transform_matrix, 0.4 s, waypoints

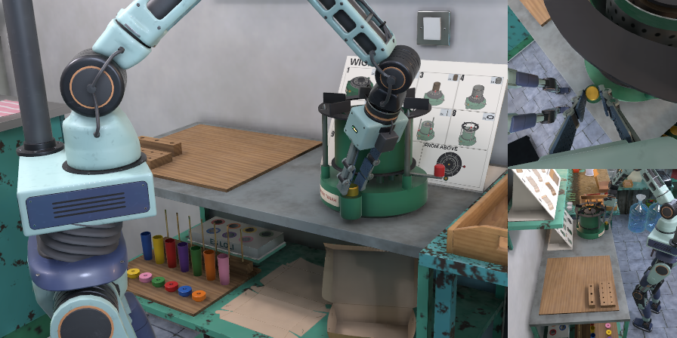R 511 -18 950, -8 47 -88, 98 18 0, 30. Base. Camera -42 -1182 1408, 27 91 -31, 95 -30 -5
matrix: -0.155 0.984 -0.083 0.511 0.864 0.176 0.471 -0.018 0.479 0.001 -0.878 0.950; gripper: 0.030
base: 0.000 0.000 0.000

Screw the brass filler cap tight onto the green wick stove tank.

matrix: 0.317 0.931 0.179 0.507 0.818 -0.364 0.445 -0.016 0.479 0.006 -0.878 0.950; gripper: 0.028
